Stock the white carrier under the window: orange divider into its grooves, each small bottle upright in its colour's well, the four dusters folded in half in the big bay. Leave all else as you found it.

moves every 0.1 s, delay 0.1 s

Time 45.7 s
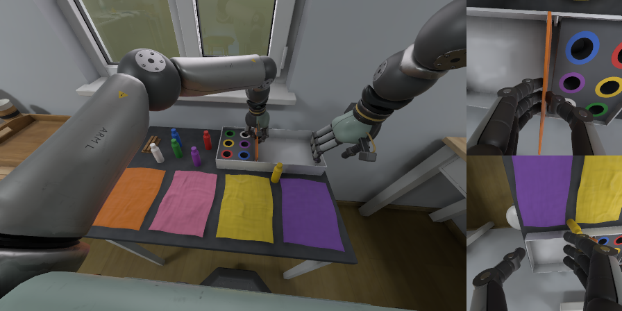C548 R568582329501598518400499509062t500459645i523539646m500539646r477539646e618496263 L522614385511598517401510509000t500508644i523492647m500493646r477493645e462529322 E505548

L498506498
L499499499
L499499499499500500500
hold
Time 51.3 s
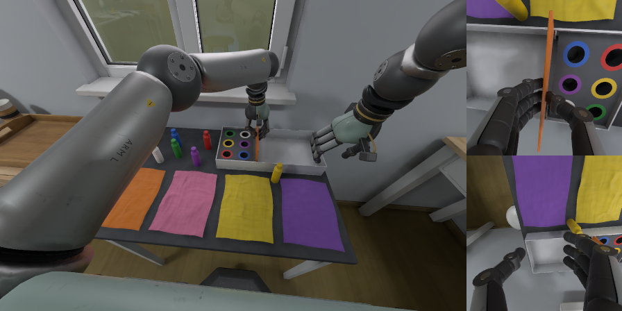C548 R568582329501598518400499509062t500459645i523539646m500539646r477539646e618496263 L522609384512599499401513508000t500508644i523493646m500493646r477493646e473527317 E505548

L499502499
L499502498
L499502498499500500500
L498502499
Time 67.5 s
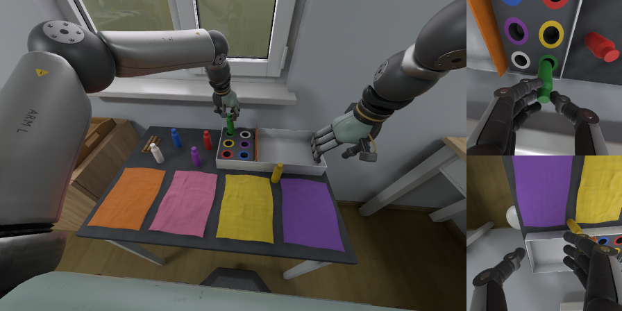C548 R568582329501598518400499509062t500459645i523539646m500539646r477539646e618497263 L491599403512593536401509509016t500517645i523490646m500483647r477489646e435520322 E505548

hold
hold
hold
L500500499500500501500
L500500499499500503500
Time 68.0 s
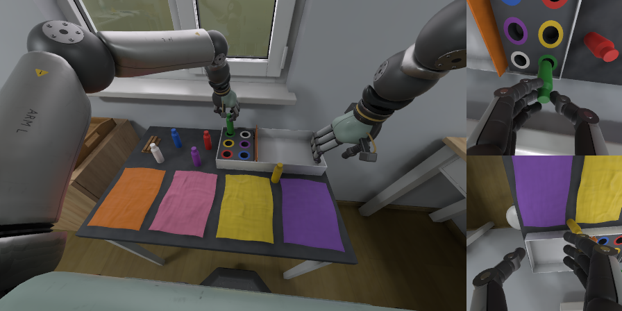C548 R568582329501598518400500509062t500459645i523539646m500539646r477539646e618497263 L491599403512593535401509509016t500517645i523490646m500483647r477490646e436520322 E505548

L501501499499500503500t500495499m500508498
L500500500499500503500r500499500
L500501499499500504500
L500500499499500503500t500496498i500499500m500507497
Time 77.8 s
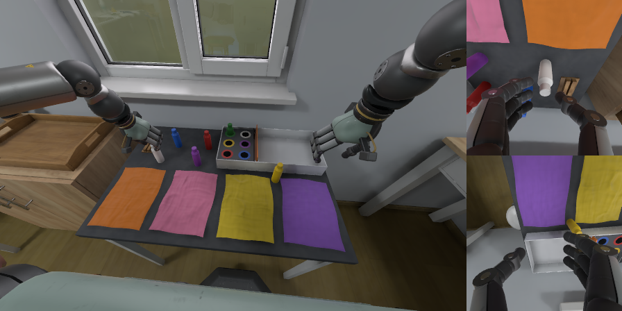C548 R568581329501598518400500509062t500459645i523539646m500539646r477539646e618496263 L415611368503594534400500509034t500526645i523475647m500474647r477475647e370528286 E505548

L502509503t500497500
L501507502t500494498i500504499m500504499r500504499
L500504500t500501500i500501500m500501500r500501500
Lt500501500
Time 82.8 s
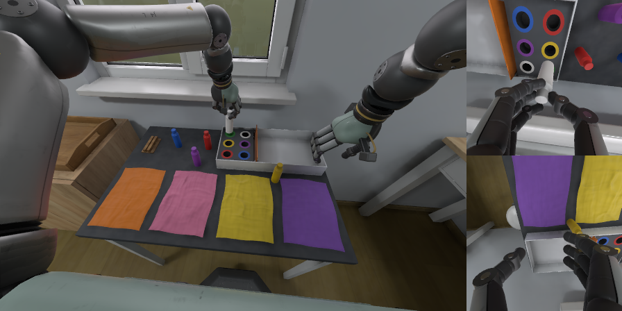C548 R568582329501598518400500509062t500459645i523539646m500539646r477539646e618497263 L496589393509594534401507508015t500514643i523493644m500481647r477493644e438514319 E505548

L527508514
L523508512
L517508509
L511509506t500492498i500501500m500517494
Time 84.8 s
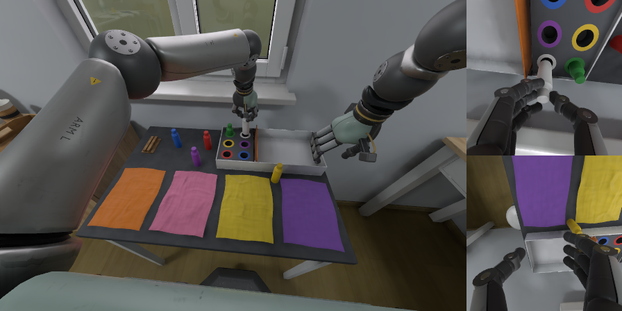C548 R568582329501598518400499509062t500459645i523539646m500539646r477539646e618497263 L510598402509593535401507508016t500516645i523491645m500482647r477491645e455523321 E505548

L499500498t500493497i500501500r500501500
Lt500492497m500512496
L499500498500500501500t500491497
L500501498500500502500i500501500r500501500
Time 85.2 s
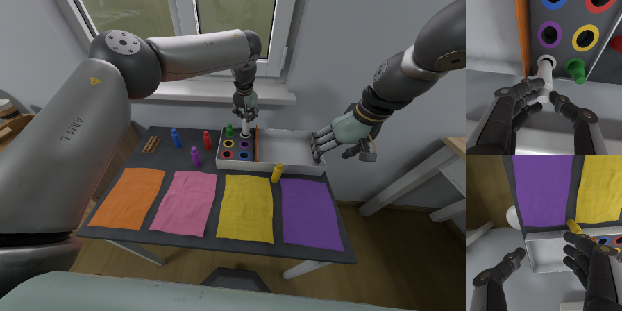C548 R568582329501598518400499509062t500459645i523539646m500539646r477539646e618497263 L510599402508593535401506508016t500516645i523492645m500482647r477491645e455523321 E505548

L500502498501500503500
L500502498501500503500
L500501498501500502500t500493498m500511497
L499500498501500501500t500494498i500499500m500510497r500499500
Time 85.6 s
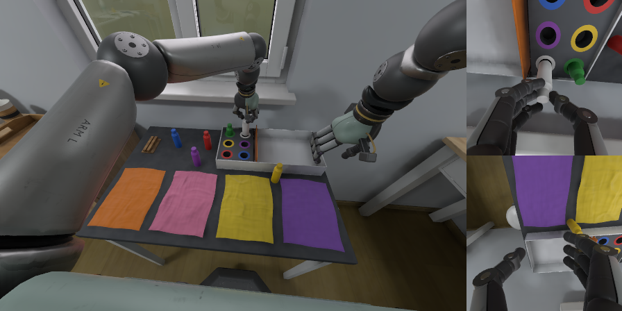C548 R568582329501598518400499509062t500459645i523539646m500539646r477539646e618497263 L510600401505593536400502508016t500515645i523492645m500482647r477492645e458523321 E505548

Lt500495498
L499499499500500501500r500499501
Lt500496498m500509497r500499501
Lm500511496
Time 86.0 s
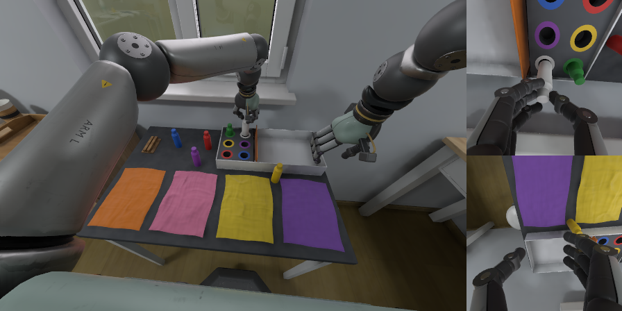C548 R568582329501598518400499509062t500459645i523539646m500539646r477539646e618497263 L510600401503593536400500508016t500516645i523491645m500482647r477491645e459524321 E505548

hold
Lt500494498
L499500499t500492498i500501500r500501500
L499502499t500491497m500511497r500502499
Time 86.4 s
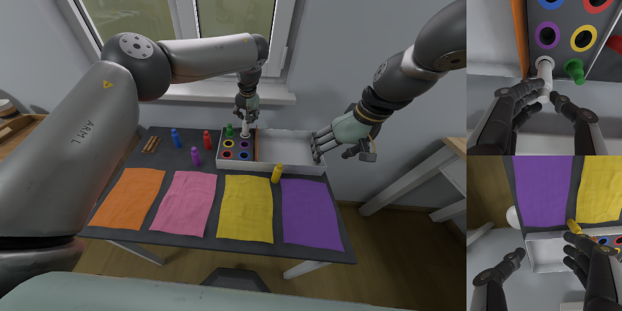C548 R568582329501598518400499509062t500459645i523539646m500539646r477539646e618497263 L510600401503593536400500508016t500516645i523491645m500483647r477490646e459524321 E505548

L499503499
L499504499t500493497m500510497r500501499
L499504499t500494498i500499500r500499500
L499504499t500495499m500510497
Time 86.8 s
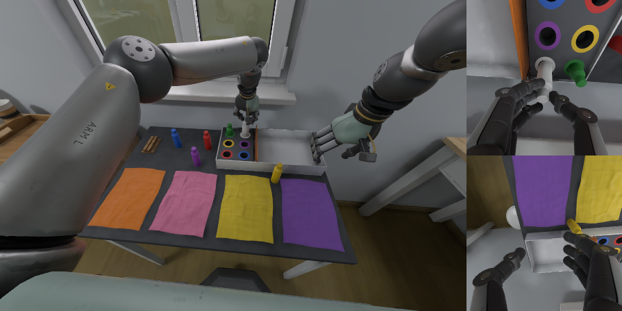C548 R568582329501598518400499509062t500459645i523539646m500539646r477539646e618497263 L510602401503593536400500508016t500515645i523492645m500482647r477492645e459525321 E505548

L499504499t500496499m500509497
L498504499
L498504498
L499504498i500499500
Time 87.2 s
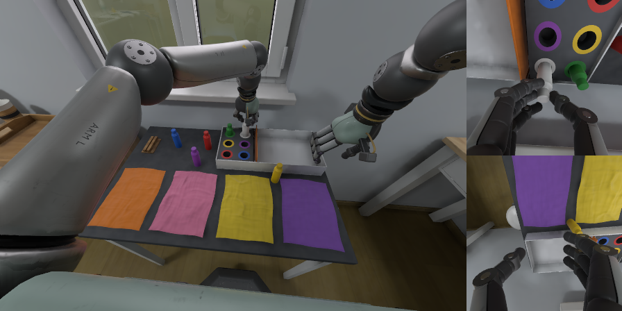C548 R568582329501598518400499509062t500459645i523539646m500539646r477539646e618497263 L510605402503593536400500508016t500516646i523491645m500482647r477491645e459526322 E505548

L499505498i500499501m500508498r500499501
L499505499
L498504499t500496498
L498503499r500499500
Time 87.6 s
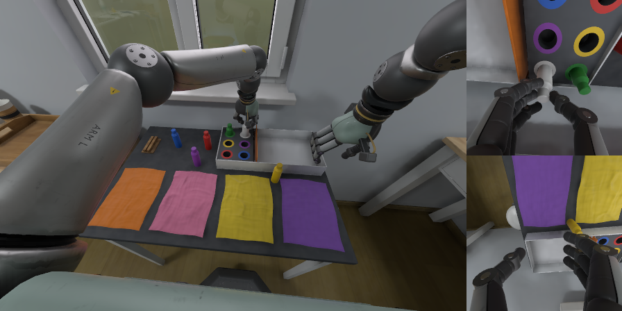C548 R568582329501598518400499509062t500459645i523539646m500539646r477539646e618497263 L510607402503593536400500508016t500516646i523490646m500482648r477490646e459527322 E505548

L499504498m500507498
L499504498t500497499i500499500
L499504499t500495498m500508497
L499505499t500494498i500500499m500509497r500501500
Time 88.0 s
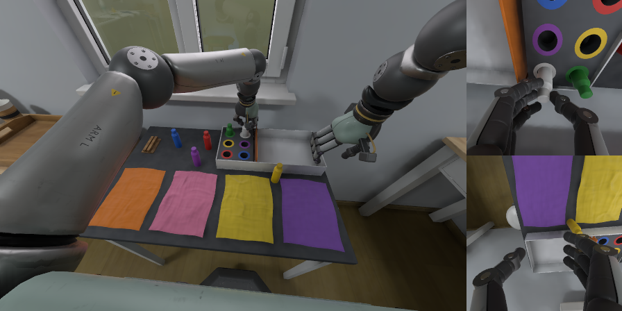C548 R568582329501598518400499509062t500459645i523539646m500539646r477539646e618497263 L510609402503593536400500508016t500517645i523489646m500482648r477489646e459529322 E505548

L499505498
L498504498t500493498i500502500
L498504499i500501500m500509497
L499504499
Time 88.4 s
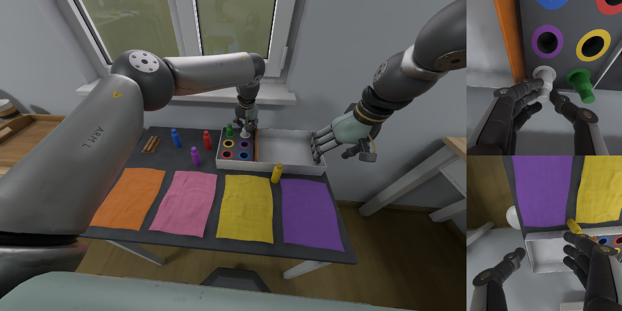C548 R568582329501598518400499509062t500459645i523539646m500539646r477539646e618497263 L510612401503593536400500508016t500516645i523491646m500482647r477490646e458530323 E505548

L499503499
L499502499t500494498m500508497
L498502498t500495498
L499499499i500499500r500499500
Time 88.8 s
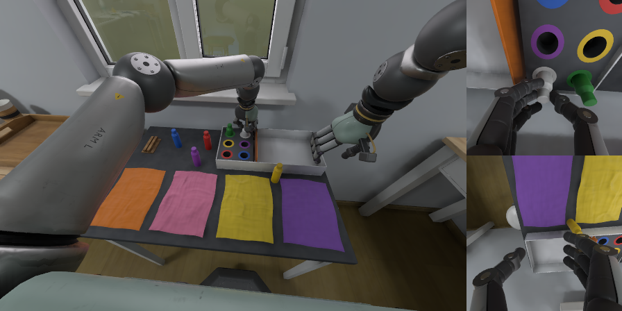C548 R568582329501598518400499509062t500459645i523539646m500539646r477539646e618497263 L510613402503593536400500508016t500516645i523491645m500482647r477490646e458531323 E505548

L499498499t500496498
hold
hold
hold
hold
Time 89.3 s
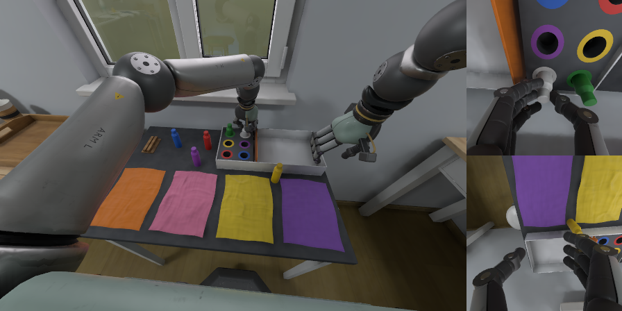C548 R568582329501598518400499509062t500459645i523539646m500539646r477539646e618497263 L510613401503593536400500508016t500517645i523490645m500482647r477489646e458530323 E505548

Lt500497499m500505499
Lt500499500m500501500
Lt500501500m500499500
Li500499500r500499500
Lt500501500i500498500m500499500r500498500
Lt500502500
Lt500505500i500495500m500496500r500495500
Lt500507499i500490500m500493499r500490500
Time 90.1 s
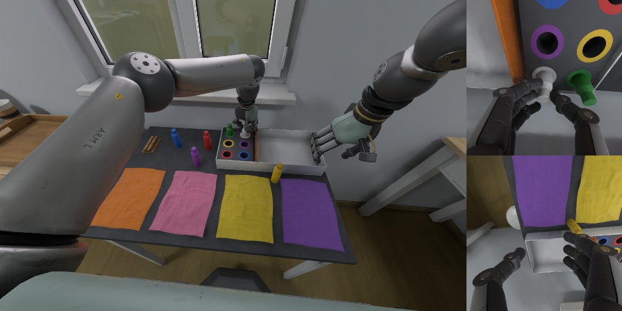C548 R568582329501598518400499509062t500459645i523539646m500539646r477539646e618497263 L510612402503593536400500508020t500519645i523488645m500481648r477488646e458530323 E505548

Lt500509500i500487501m500492499r500487501
Li500489501m500495499
Lt500504500m500498500
hold
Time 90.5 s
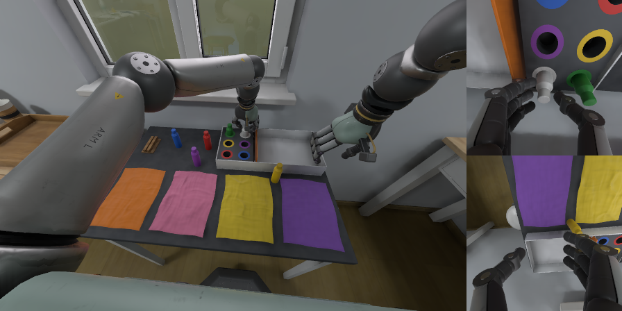C548 R568582329501598518400499509062t500459645i523539646m500539646r477539646e618497263 L510612402503593536400500508035t500527645i523476646m500473647r477476647e458530323 E505548

Lm500501500
Lr500499500
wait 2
L499496497
L498491495t500501500i500499500m500499500r500499500
L497483493
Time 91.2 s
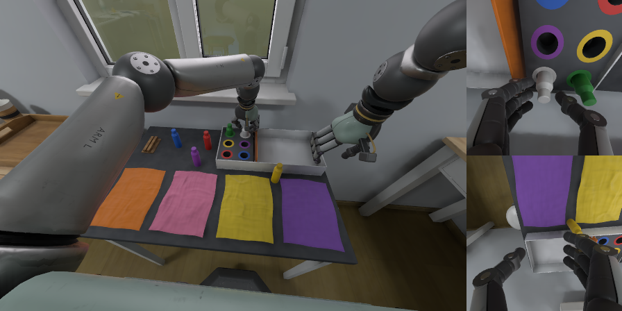C548 R568582329501598518400499509062t500459645i523539646m500539646r477539646e618497263 L510612401503593536400500508036t500527645i523475646m500474647r477474647e458529323 E505548

L495478490i500498500r500499500
L487479484t500501500
L477484479
L468490476
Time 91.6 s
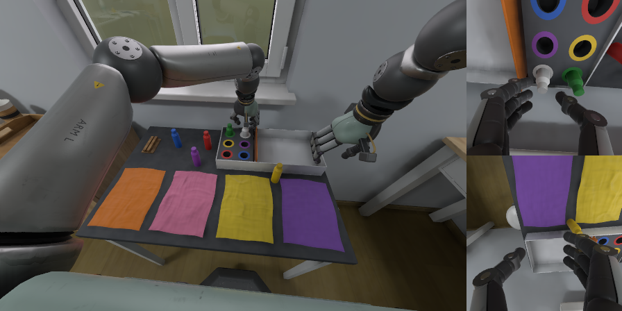C548 R568582329501598518400499509062t500459645i523539646m500539646r477539646e618497263 L507604396504593536400500508037t500528645i523473646m500473647r477473647e447522322 E505548

L462497474r500499500
L461500474e455491495
L461500475
L461499474499500501500
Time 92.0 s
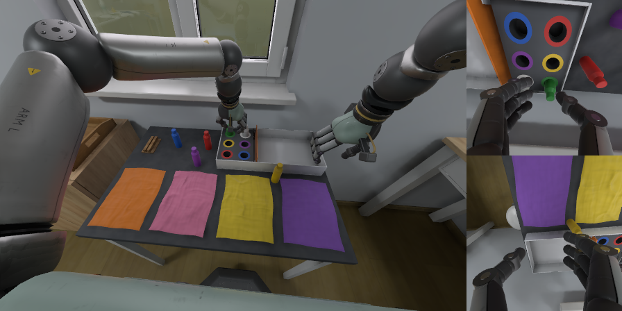C548 R568582329501598518400499509062t500459645i523539646m500539646r477539646e618497263 L491602385504593536400501509038t500529645i523473646m500473647r477473647e427518320 E505548

L462500474t500501500m500499500
L462500475
L461500475499500500500
L461501475
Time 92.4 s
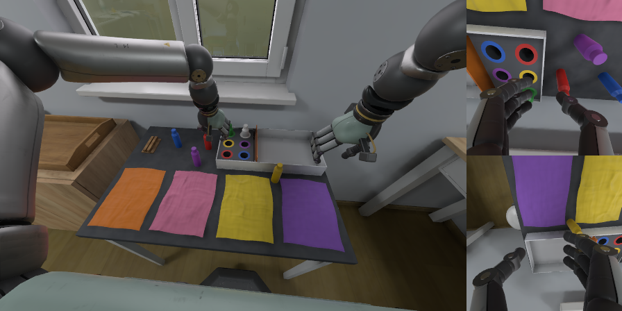C548 R568582329501598518400499509062t500459645i523539646m500539646r477539646e618497263 L475603374504593536400500509039t500529645i523473646m500472647r477472647e409518315 E505548

L462502475499500500500e464500482
L468504479e471501484
L476505483
L484505489
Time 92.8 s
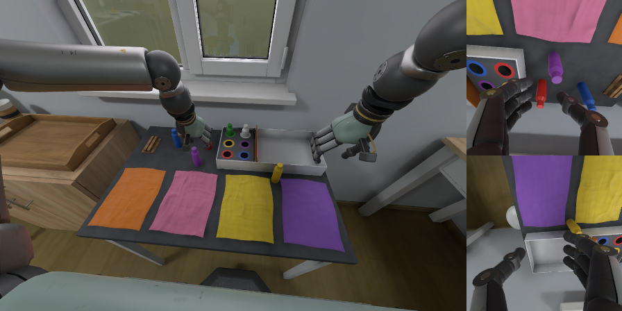C548 R568582329501598518400499509062t500459645i523539646m500539646r477539646e619497263 L461604364504594535400501509039t500529645i523473646m500472647r477472647e395519308 E505548

L491503493
L496501496
hold
hold
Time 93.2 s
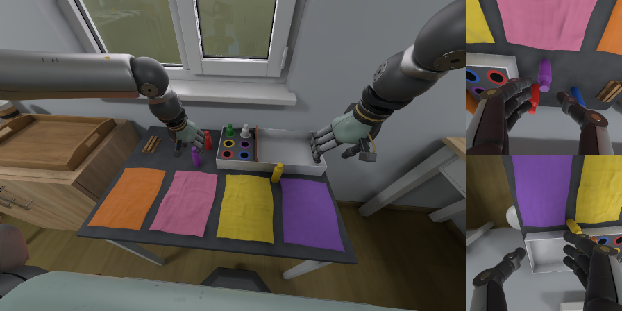C548 R568582329501598518400500509062t500459645i523539646m500539646r477539646e618497263 L457606361504594535400501509039t500529645i523473646m500472647r477472647e392520306 E505548

hold
hold
hold
L501500500
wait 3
L500501500
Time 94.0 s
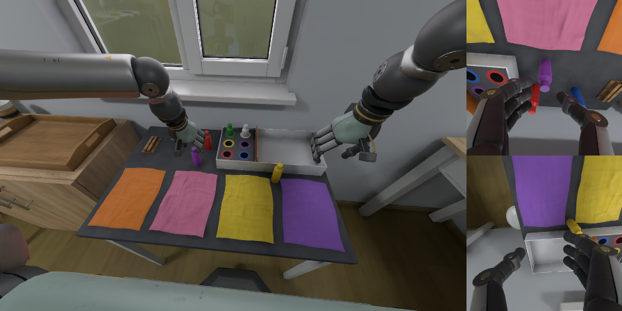C548 R568582329501598518400500509062t500459645i523539646m500539646r477539646e618497263 L457606362504594534400501509039t500529645i523473646m500472647r477472647e392520306 E505548

L500504501t500498500i500501500m500502500r500502500
L500509502t500497499
L501512503500500501500t500493498i500503499m500503499r500503499
L501513503t500497500i500502500m500503500r500503500
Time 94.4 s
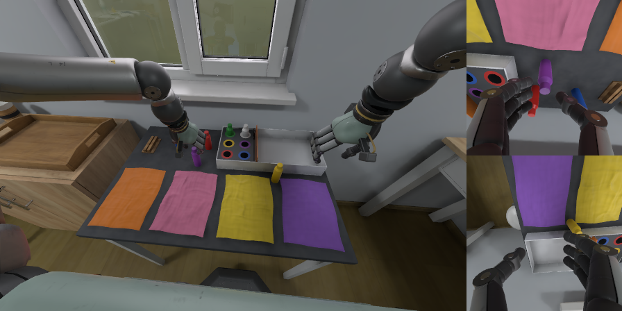C548 R568582329501598518400500509062t500459645i523539646m500539646r477539646e618497263 L458610363503594534400500509035t500527645i523474646m500474647r477474647e394522308 E505548

L501512503t500499500i500501500m500501500r500501500
L500510503t500497500i500502500m500503500r500503500
L500506501t500499500i500502500m500502500r500502500
L500502500t500498500i500501500m500501500r500501500
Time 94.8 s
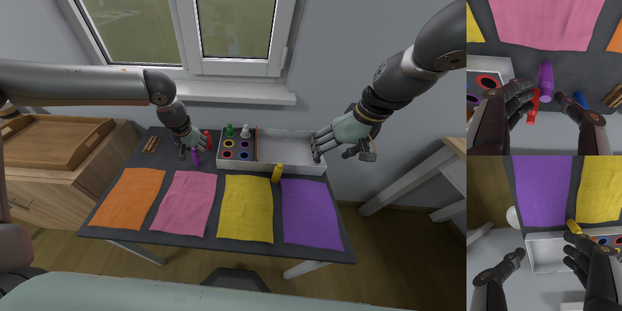C548 R568582329501598518400500509062t500459645i523539646m500539646r477539646e618497263 L458614364503594534400500509030t500524644i523476646m500477646r477477646e395524310 E505548

Lt500495499i500503500m500503500r500503500
Lt500500501i500501500m500501500r500501500
Lt500497500i500504500m500504500r500505500
Lt500497500i500506500m500504500
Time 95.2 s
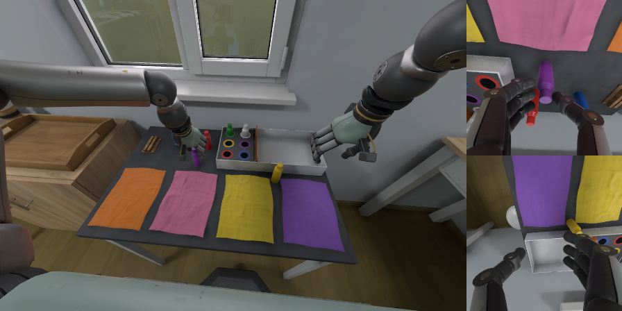C548 R568582329501598518400500509062t500459645i523539646m500539646r477539646e618497263 L458614364503594534400500509026t500522645i523478646m500478646r477479646e395524310 E505548

Lt500496500i500510500m500504500r500504500
Lt500496500i500504500m500505500r500505500
Lt500496500i500504500m500504500
Lt500496500i500503500m500505500r500505500
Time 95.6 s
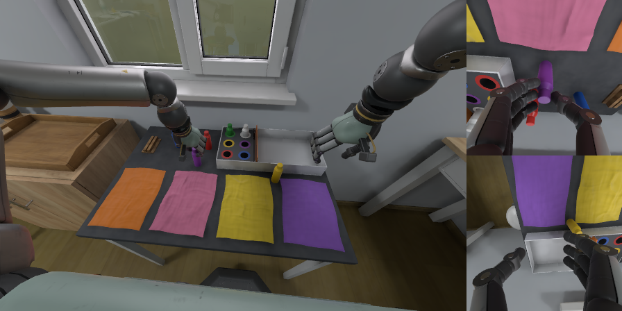C548 R568582329501598518400500509062t500459645i523539646m500539646r477539646e618497263 L458614364503594534400500509018t500519645i523485646m500483647r477484646e395524310 E505548

Lt500499500i500501500m500501500r500500499
Lt500495498i500502499m500503498r500501499
Lt500492497i500502499m500505498r500502499
Li500503499
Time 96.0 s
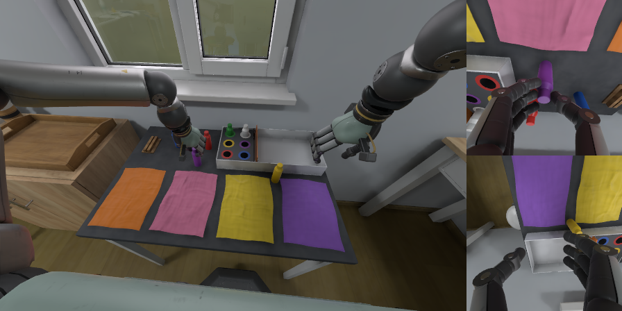C548 R568582329501598518400500509062t500459645i523539646m500539646r477539646e618497263 L458614364503594534400500509017t500517644i523487646m500482647r477486646e395524310 E505548

Lt500492497i500503499m500507498r500503499
Lm500508498
hold
Li500501500r500501500
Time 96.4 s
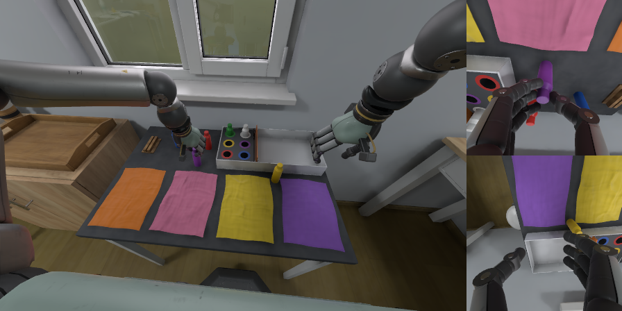C548 R568582329501598518400500509062t500459645i523539646m500539646r477539646e618497263 L458614364503594534400500509016t500516644i523490645m500482647r477489645e395524310 E505548

Lt500494498m500509497
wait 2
L499495499
L499490499
L501482500
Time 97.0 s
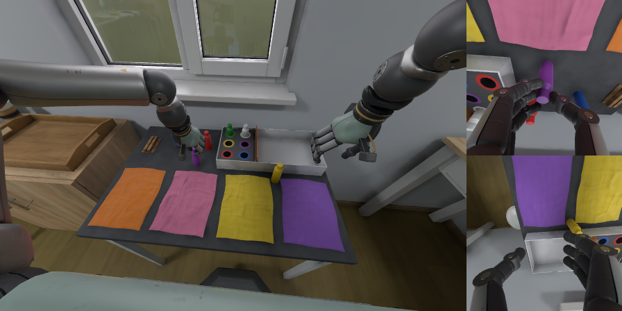C548 R568582329501598518400500509062t500459645i523539646m500539646r477539646e618497263 L458612364503594534400500509016t500516644i523490645m500482647r477489645e394523309 E505548

L503474501
L509468502501500499500e507482497
L515466505502500499500
L522471507502500499500
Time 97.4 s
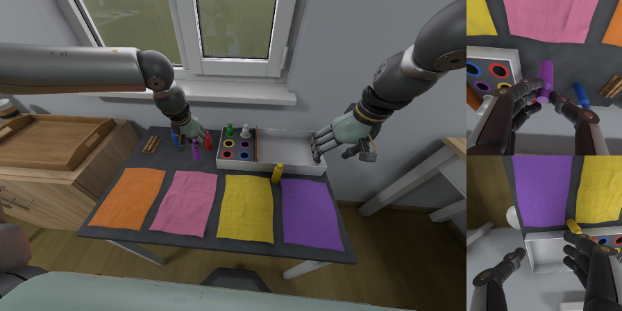C548 R568582329501598518400500509062t500459645i523539646m500539646r477539646e618497263 L461600366504593536400501509016t500516644i523490645m500482647r477489645e397517308 E505548

L529478509502500499500
L534488511
L538496511
L539498512
